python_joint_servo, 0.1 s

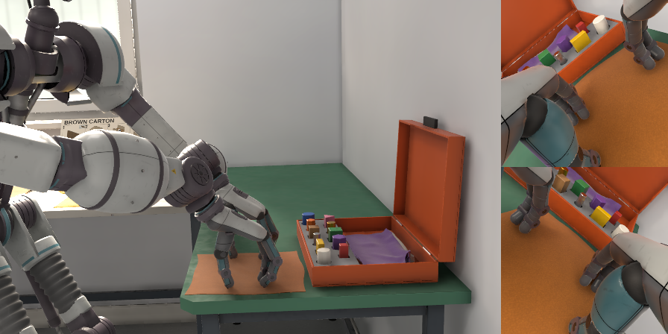R joints 98 43 -102 112 39 -47 53, 657 -40 21, 0 0 -100, 81 58 0, 52, tips 21 22 153, 30 94 155, 6 94 154. L joints 48 36 -49 125 7 -97 69, 591 114 21, 1 0 -100, -96 -26 -1, 51, tips 21 -22 154, 30 -94 155, 6 -94 154. Torso joints 468. Camera 1138 -1027 461, -42 89 -18, 91 42 -4
right.servo_j([1.712, 0.757, -1.782, 1.952, 0.689, -0.814, 0.926])
right.gripper.move(0.052)
right.move_thumb(0.021, 0.022, 0.153)
right.move_index(0.030, 0.094, 0.155)
right.move_middle(0.006, 0.094, 0.154)
left.servo_j([0.835, 0.624, -0.856, 2.180, 0.120, -1.684, 1.203])
left.gripper.move(0.051)
left.move_thumb(0.021, -0.022, 0.154)
left.move_index(0.030, -0.094, 0.155)
left.move_middle(0.006, -0.094, 0.154)
torso.move(0.468)

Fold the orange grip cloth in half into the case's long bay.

right.servo_j([1.704, 0.762, -1.778, 1.953, 0.674, -0.804, 0.932])
right.gripper.move(0.035)
right.move_thumb(0.021, 0.032, 0.153)
right.move_index(0.030, 0.086, 0.155)
right.move_middle(0.006, 0.086, 0.154)
left.servo_j([0.833, 0.625, -0.865, 2.180, 0.096, -1.678, 1.206])
left.gripper.move(0.037)
left.move_thumb(0.021, -0.031, 0.154)
left.move_index(0.030, -0.085, 0.155)
left.move_middle(0.006, -0.086, 0.154)
